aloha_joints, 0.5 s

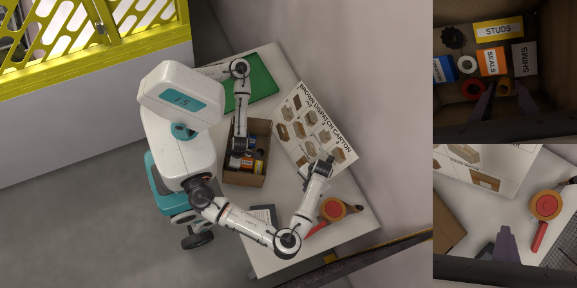R joints 98 52 -101 97 -86 85 24, 481 -279 168, 0 0 -100, 34 -94 0, 0. L joints 87 0 -115 110 82 -68 82, 253 -27 27, -6 3 -100, -49 -87 0, 45. Torso joints 383. Base. Camera 3 -551 1664, 12 37 -92, 94 -33 -1
[1.523, 0.006, -2.012, 1.925, 1.438, -1.185, 1.431, 0.35, 1.713, 0.913, -1.767, 1.700, -1.495, 1.477, 0.425, 0.00, 0.383, 0.000, 0.000, 0.000]

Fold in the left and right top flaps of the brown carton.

[1.560, 0.019, -1.970, 1.957, 1.479, -1.215, 1.432, 0.30, 1.713, 0.913, -1.767, 1.701, -1.495, 1.477, 0.425, 0.00, 0.383, 0.000, 0.000, 0.000]
